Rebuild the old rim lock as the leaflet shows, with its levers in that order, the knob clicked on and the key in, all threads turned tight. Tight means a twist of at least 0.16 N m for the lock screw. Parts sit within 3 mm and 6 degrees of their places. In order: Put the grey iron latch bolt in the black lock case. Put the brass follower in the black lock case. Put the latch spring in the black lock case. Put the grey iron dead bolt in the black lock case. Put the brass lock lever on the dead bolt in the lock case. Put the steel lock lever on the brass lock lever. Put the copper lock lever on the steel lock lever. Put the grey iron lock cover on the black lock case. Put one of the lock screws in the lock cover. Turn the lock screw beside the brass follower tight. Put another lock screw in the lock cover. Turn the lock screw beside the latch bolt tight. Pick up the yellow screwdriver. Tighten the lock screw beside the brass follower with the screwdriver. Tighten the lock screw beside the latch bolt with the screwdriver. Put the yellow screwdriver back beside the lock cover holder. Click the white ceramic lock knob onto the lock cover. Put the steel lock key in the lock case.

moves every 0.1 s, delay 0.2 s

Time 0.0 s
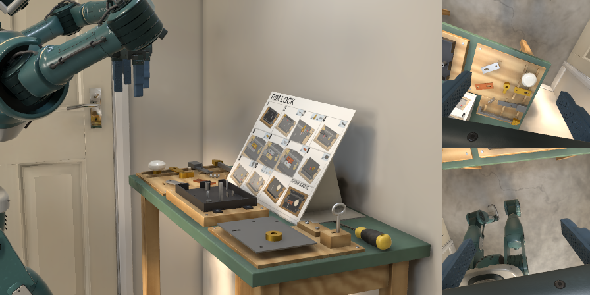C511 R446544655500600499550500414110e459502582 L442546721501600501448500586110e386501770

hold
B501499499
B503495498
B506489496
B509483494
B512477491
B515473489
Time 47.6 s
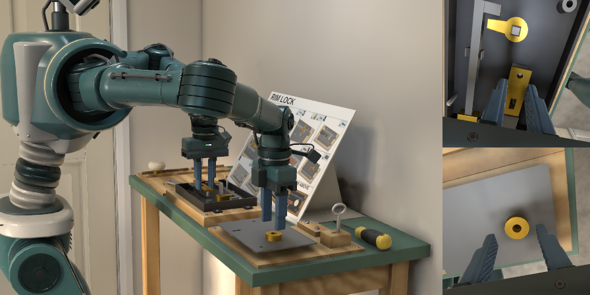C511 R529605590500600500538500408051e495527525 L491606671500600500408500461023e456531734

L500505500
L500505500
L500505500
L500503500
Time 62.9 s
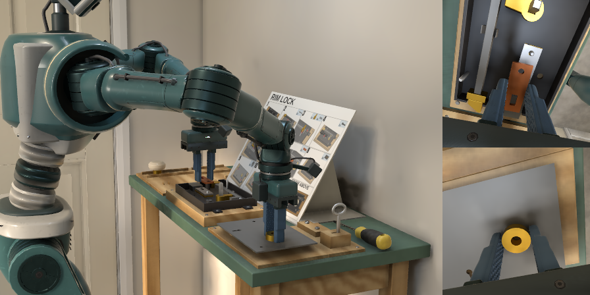C511 R529612590500600500539500408034e496530527 L490603674500600500409500458023e453529736

hold
hold
hold
L500500500
L500501500
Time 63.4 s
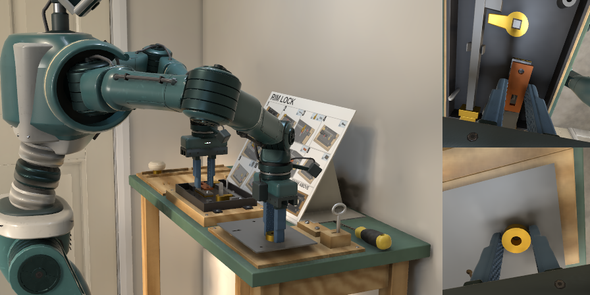C511 R529612590500600500539500408034e496530527 L490605672500600500408500461023e455531735

L500503500
L500505500
L500506500
L500506500e501499499
L500505501
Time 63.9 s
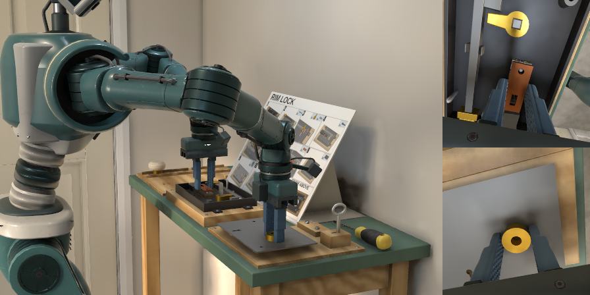C511 R529612590500600500539500408034e496530527 L490607672500600500408500461023e455532735

L500500500
hold
hold
hold
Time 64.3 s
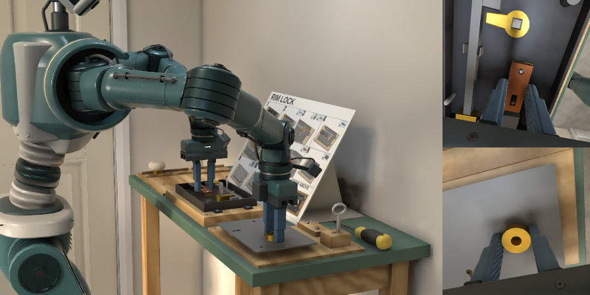C511 R529612590500600500538500408034e496530527 L490607672500600500408500461023e455531735

hold
hold
L500500500500500500510
L500500500500500500506
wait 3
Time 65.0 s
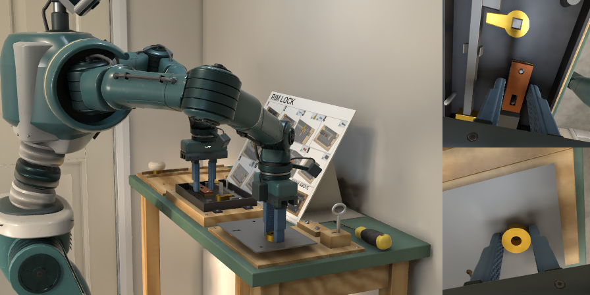C511 R529612590500600500538500408034e496530527 L490607672500600500408500461029e455531735

hold
R499488503 L500490500
R496477508 L500479501500498500500
R492468523 L499469504499488499500
R485466535 L496466508497476498503
R482470544 L494467513495467498500
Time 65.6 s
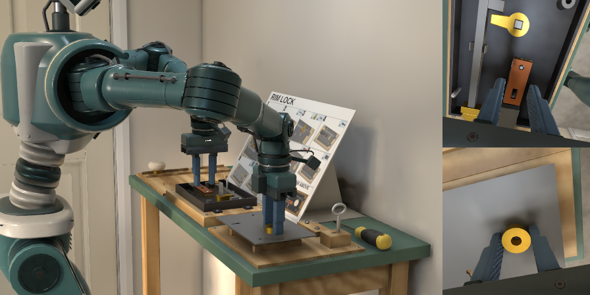C511 R528605593500600499538499408034e497528528 L490600672501600499411500455029e454527736

R479477549 L492470517494463499505
R478484551e523488541 L490476521494462500500
R478488552e522489545 L489480523494462500504
R478491552e519490547 L488483525493461501500
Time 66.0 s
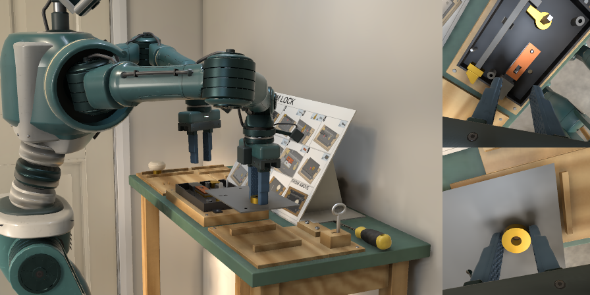C511 R520596613501600499538499408034e506523541 L487588679505600493444497418037e444522745

R478493552 L489485525492462502503
R478495552 L488488526492462503500
R478496553 L488489527492462503504e462497517
R479499550501500501500 L487491527492462504500
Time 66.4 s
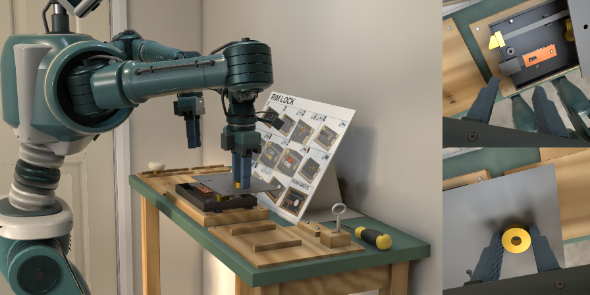C511 R511594635501600499538499408034e514520562 L483581690509599485496486401044e429522754

R481501546 L487492527491462504504
R486506534 L487494527490462505500
R491508522 L487494527490462506504
R496505510 L487495526490463507500
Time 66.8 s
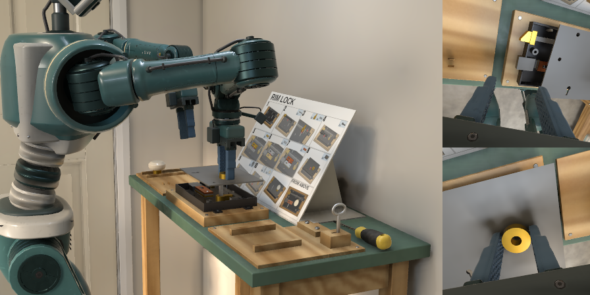C511 R503595654500600499538499408034e516521582 L478578701513597478549474416052e412523760

L487495526490464507504
L487497526489464508500
L488498526488463508504
L488498526488464509500
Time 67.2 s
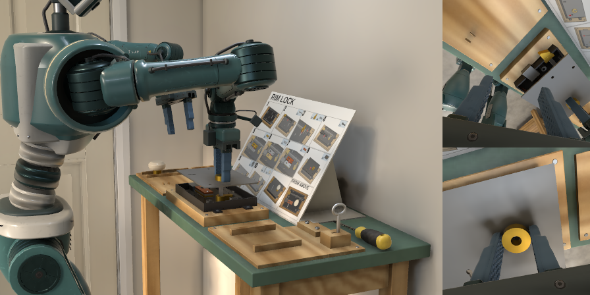C511 R502597656500600499538499408034e516522585 L473576712517594471586472457060e397526763

L488498524488464510505
L489500522487465510500
L491501520487465511500
L493502516487467511500
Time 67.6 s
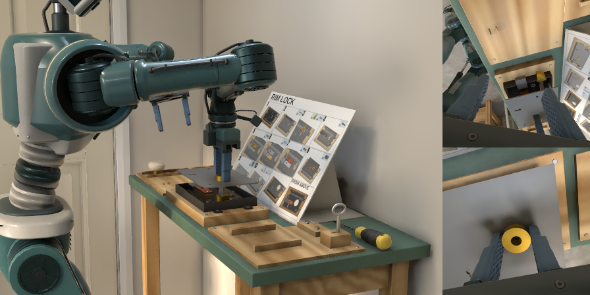C511 R502597656500600499538499408034e516522585 L468575722521591464598482511069e384529762

L495502512488470510500
L497502506492481507500
hold
hold
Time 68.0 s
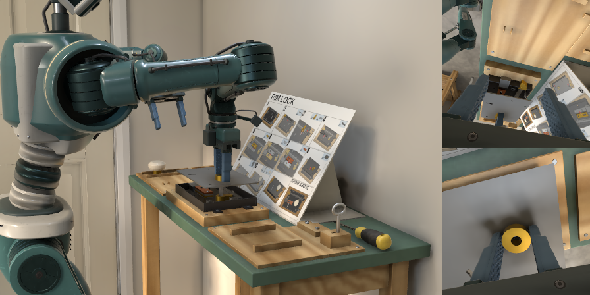C511 R502597656501600499538499408034e516522585 L466576727525588459586500551069e378530761

L499500500500500500500
hold
R500498500502500501500
R498498501
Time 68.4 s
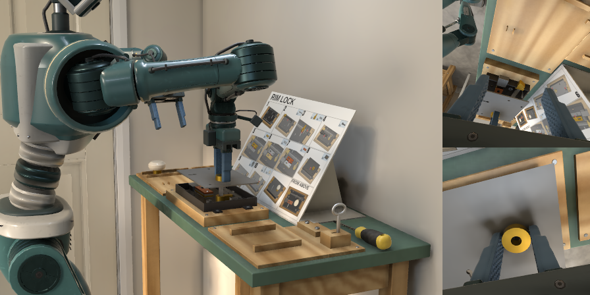C511 R502597656501600499538499408034e516522585 L466576727524588459586501552069e378531761

R497498502502500500500
R497500503 L500500500
R499502502
R500504500
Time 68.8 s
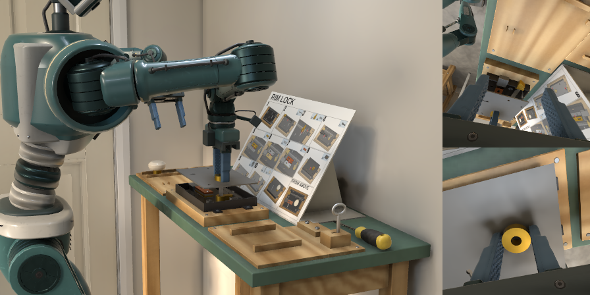C511 R502598657501600501538500408034e516523585 L466576727524588459586501552069e378531761

R500504500
R500504500
R499504500
R499504500
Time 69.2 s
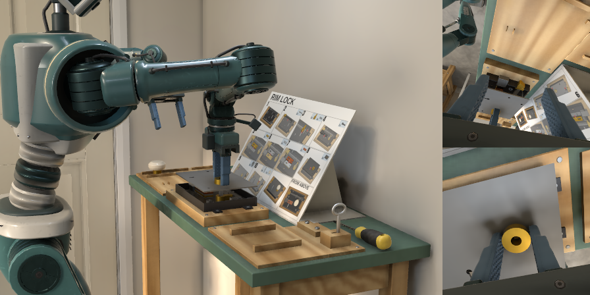C511 R502600657501600501538500408034e516524585 L466576727524588459586501552069e378531761

R499504500
R500503501
R500503501
R500504500
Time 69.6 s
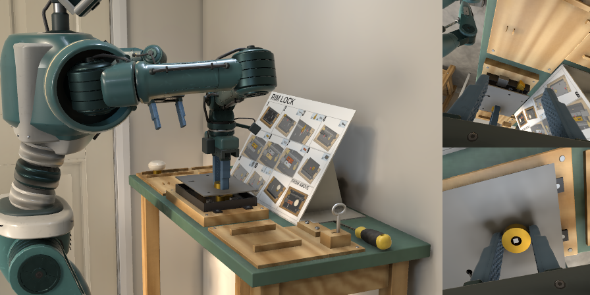C511 R502603657501600501538500408034e516525585 L466576727524588459586501552069e378531761

R500504500
R500504500
R499503500
R499504500
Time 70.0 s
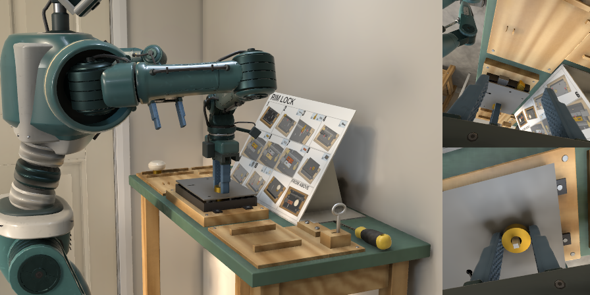C511 R502605657501600501538500408034e516527586 L466576727524588459586501552069e378530761

R500503501
R500502500
hold
hold
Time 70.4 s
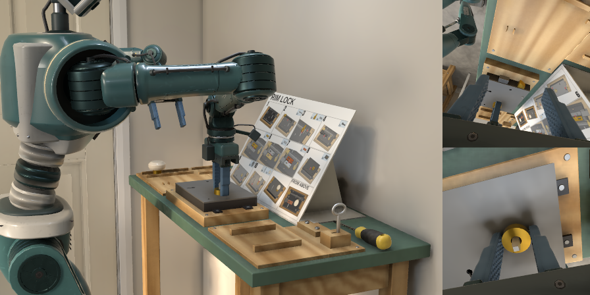C511 R502606657501600501538500408034e516527586 L466576727524588459586500552069e378530761

R500498500
hold
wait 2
R500500501500500500510
R500500501500500500508
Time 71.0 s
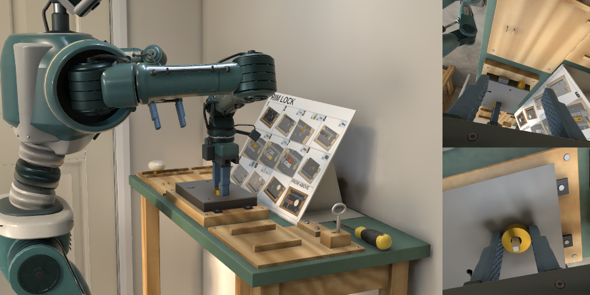C511 R502606657501600501538500408034e516527586 L466576727524588459586501552069e378531761

R500500500
hold
hold
hold
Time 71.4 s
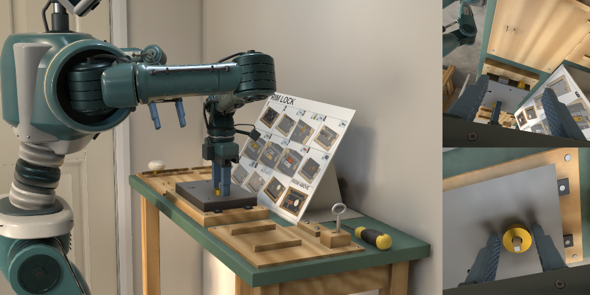C511 R502606657501600501538500408042e516527586 L466576727524588459586501552069e378530761

R502491498
R505480496500500500497
R515470489
R525468481500500500495
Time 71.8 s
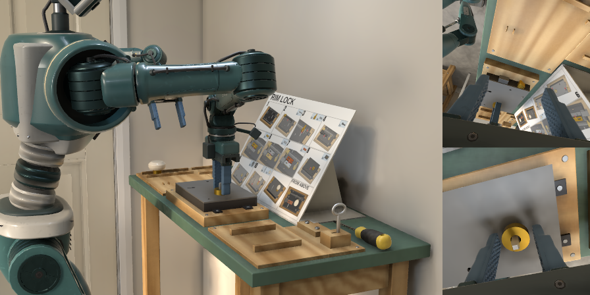C511 R503602656501600501538500408041e516525584 L466576727524588459586501552069e378530761

R535472474
R541480470500500500496
R544489469
R545496468499500500497
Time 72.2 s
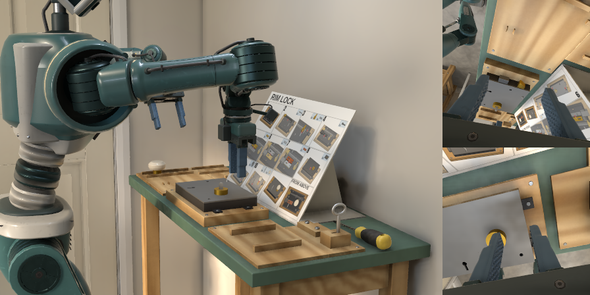C511 R516591646500600501538501408032e515521571 L466576727524588459586501552069e378531761

R545503467e496502476
R544509468499500500496e496503479
R543516469
R540524471500500500497
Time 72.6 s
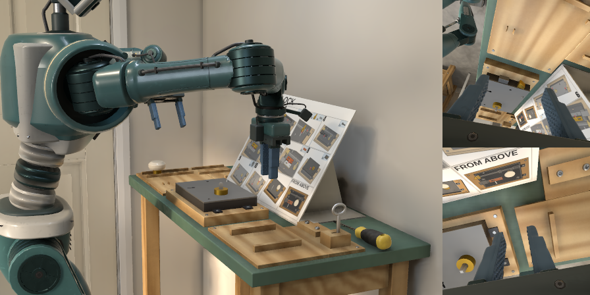C511 R534591633500600500538500408025e514522560 L466576727524588459586501552069e378530761

R533532476
R526537482
R515534489
R507526495
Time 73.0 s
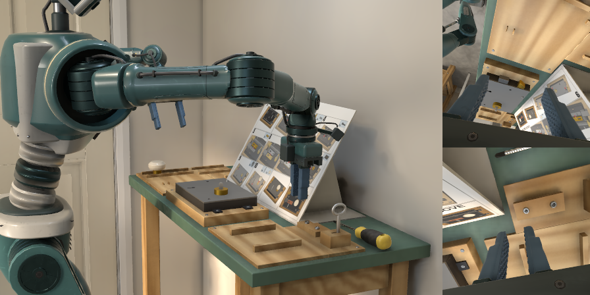C511 R548603622499600500538501408022e513529557 L466576727524588459586501552069e378530761

R502515499
hold
hold
R500499500
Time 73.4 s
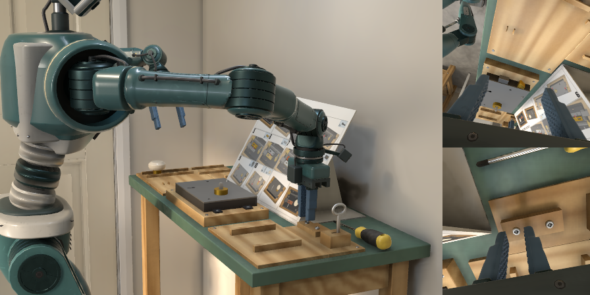C511 R550611621500600500538500408022e514532558 L466576727524588459586501552069e378530761

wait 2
R501506500500499500500
R502511500499499500479
R502510500
hold
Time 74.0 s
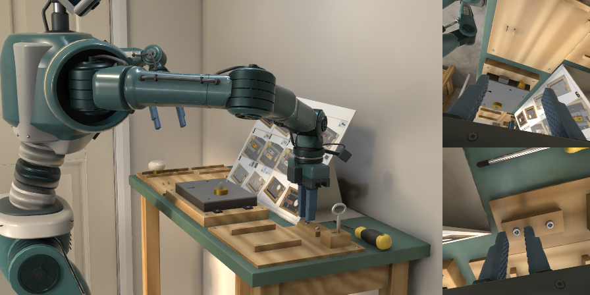C511 R550612621500600500539500408022e514533559 L466576727524588459586501552069e378530761

hold
hold
hold
R498490501500497500500
R494479502500492500500
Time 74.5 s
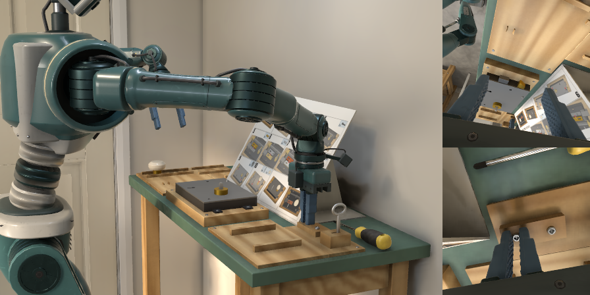C511 R551613621500600500539500408010e514534559 L466576727524588459586501552069e378530761

R481474508501482500500
R466477514500474500500e498484495
R454483519500469500500
R448487521500468500500
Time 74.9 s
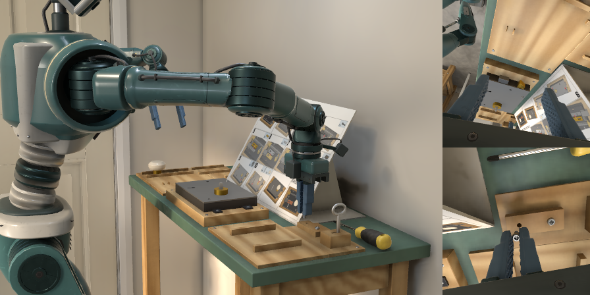C511 R545606623500600500555500416010e513529557 L466576727524588459586501552069e378530761

R447492521500469500500
R447494522500470500500
R447496522500470500500
R446498522500469500500
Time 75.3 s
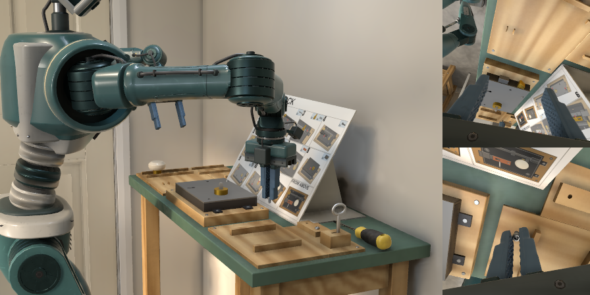C511 R524601632501600500586499449010e514526560 L466576727524588459586501552069e378530761

R448500521500469501500
R453502519500470501500e503498530
R465504514500474500500
R478506509500479500500
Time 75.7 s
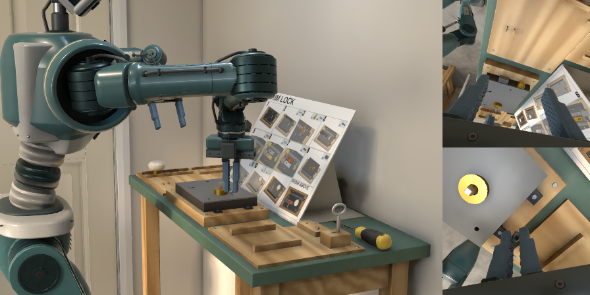C511 R503600641500600500600500491010e516525571 L466576727524588459586501552069e378531761

R489505504500488501500
hold
R500500500
hold
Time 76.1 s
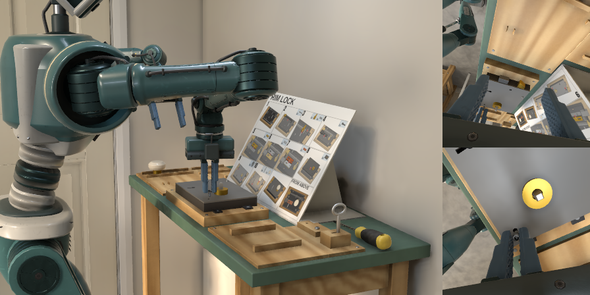C511 R494602645500600500599500516010e516526575 L466576727524588459586501552069e378531761

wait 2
R500501500
R500502500
R500503500
R500504500
R500504500
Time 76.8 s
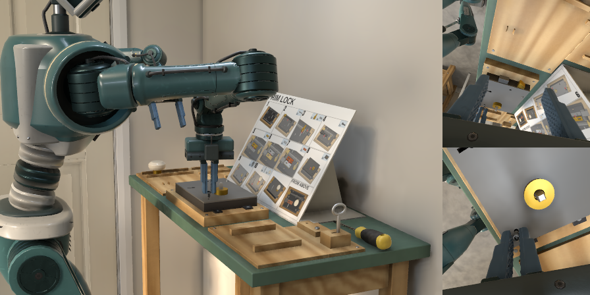C511 R494603645500600500599500516010e516526575 L466576727524588459586501552069e378531761

R500504501
R500504501
R500505500
R500504500
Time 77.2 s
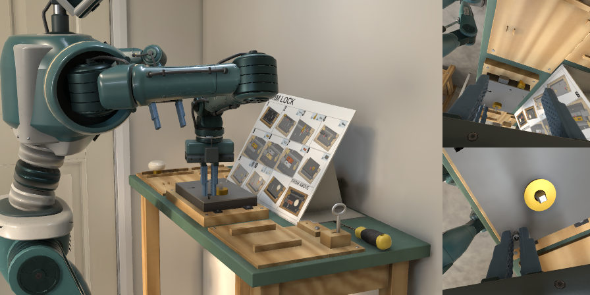C511 R494604645500600500599500516010e516527576 L466576727524588459586501552069e378531761

hold
hold
R501502500500525500500
R501502500500550500500
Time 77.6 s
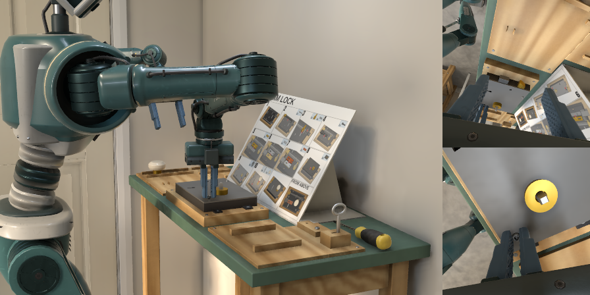C511 R494605645500600500599500516010e516528576 L466576727524588459586500552069e378531761

R501502500500563500500
R501502500500563500500e500501500
R501502500500563501500
R501502500500564501500
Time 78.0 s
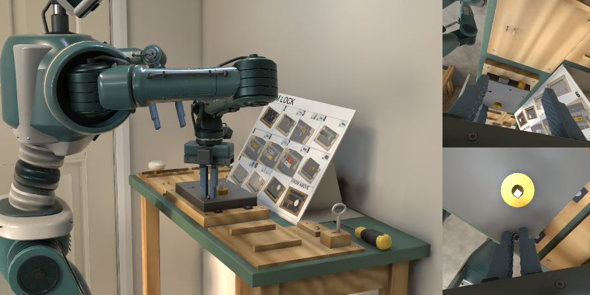C511 R494605645501600500587499452010e517529575 L466576727524588459586501552069e378531761

R501502500500564501500
R501502500500564500500
R500502500500564500500
R500502500500563500500e500504500
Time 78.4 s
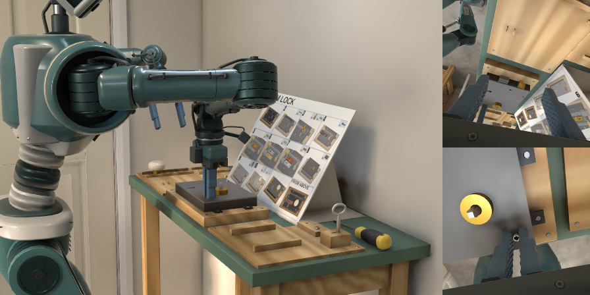C511 R495605645500600500517500401010e517531575 L466576727524588459586501552069e378531761

R500502500500564501500
R500502500500564501500
R500502500500564501500
R500502500500564501500e500503498
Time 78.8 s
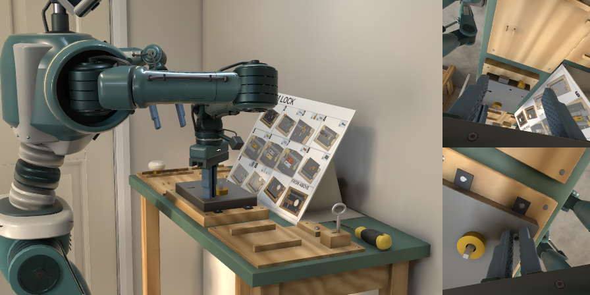C511 R494605644500600500425500434010e517533574 L466576727524588459586500552069e378531761

R500502500500564500500
R500502501500563500500
R500502501500563501500
R500502501500564501500
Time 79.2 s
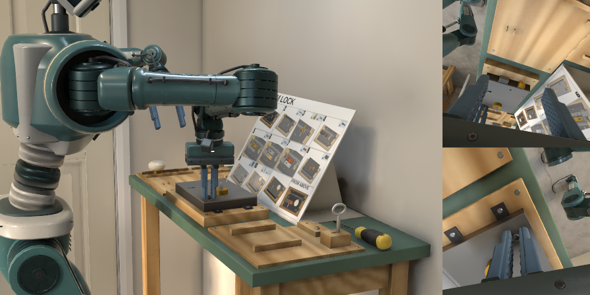C511 R494605644500600500400500506010e516534574 L466576727524588459586501552069e378531761

R501502501500564501500e500504498
R501502501500563500500
R501502501500563500500
R501502501500564500500
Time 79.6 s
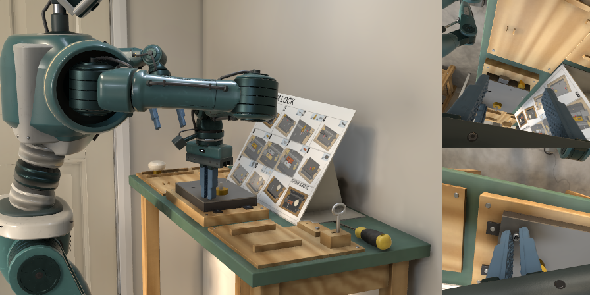C511 R494605644499600500443499582010e516536573 L466576727524588459586500552069e378531761

R501502501500564501500
R501502501500563501500
R502502501500563501500e499505500
R502502501500560500510
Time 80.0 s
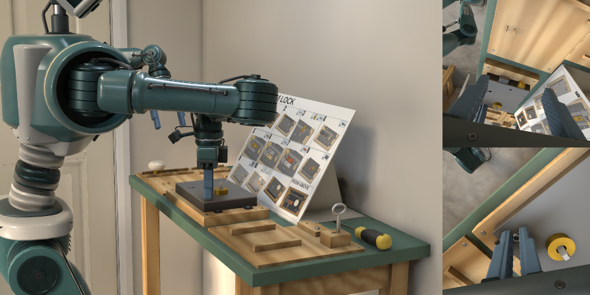C511 R494605645500600500528500596010e516540572 L466576727524588459586500552069e378531761

R502502501500539500507
R500501500500515500500
hold
R500500499500496500500
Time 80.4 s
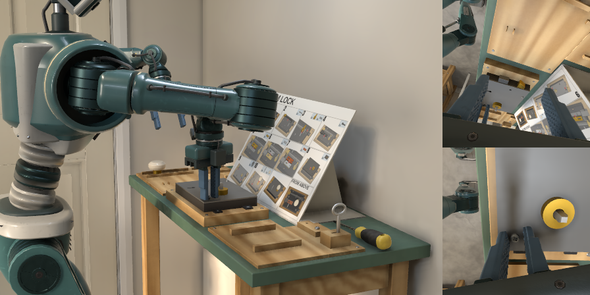C511 R494606645500600501582499557017e516541572 L466576727524588459586501552069e378531761

R500500500500475500500
R500500500500452500500
R500499500500440500500
R500499500500438499500e501491502
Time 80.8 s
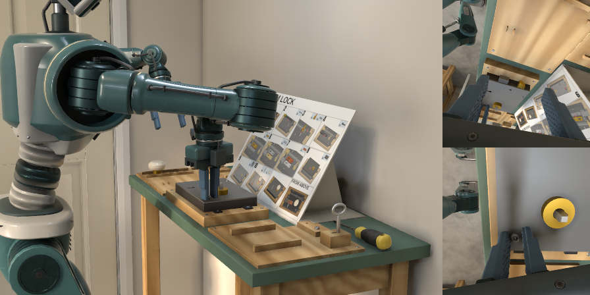C511 R494606645500600501567500574017e516540572 L466576727524588459586501552069e378531761

R500500500500437499500
R500500500500438499500
R500500500500437500500
R500500500500438500500e501492500
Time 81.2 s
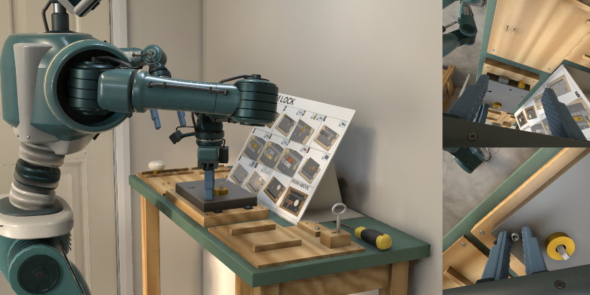C511 R494606645500600500484500599017e516538573 L466576727524588459586501552069e378531761

R500500500501438500500
R500500500501437499500
R500500500500437499500
R500500500500437499500
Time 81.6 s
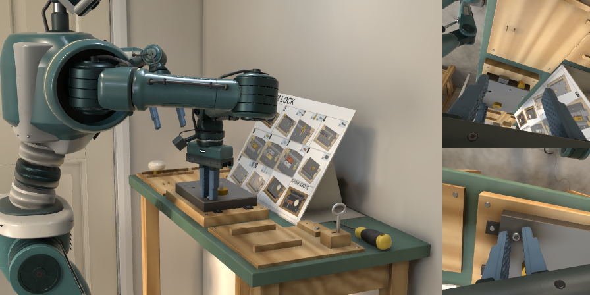C511 R494606645499600500413499550017e516535573 L466576727524588459586501552069e378530761

R500500500500438500500e500494503
R500500500500437500500
R500499500500437500500
R500500499500437500500
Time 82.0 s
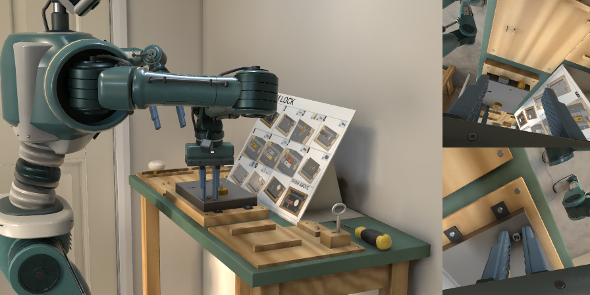C511 R494606645500600500407500463017e517533575 L466576727524588459586501552069e378530761

R500500500501437500500e501495501
R500500500501438500500
R500500500501437499500
R500500500500437499500
